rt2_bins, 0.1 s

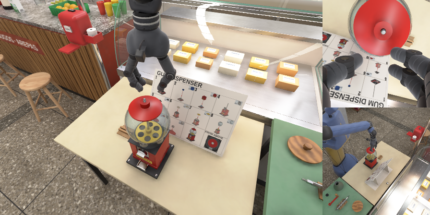R 707 -111 383, 0 2 -100, -1 100 2, 42, tips 0 -33 177, 15 32 178, -15 31 178. Base. Camera 328 -245 709, 65 18 -74, 24 -97 -2

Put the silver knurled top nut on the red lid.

0 144 126 127 126 127 151 185 128 128 128 128 128 128 128 128 128 128 128 128
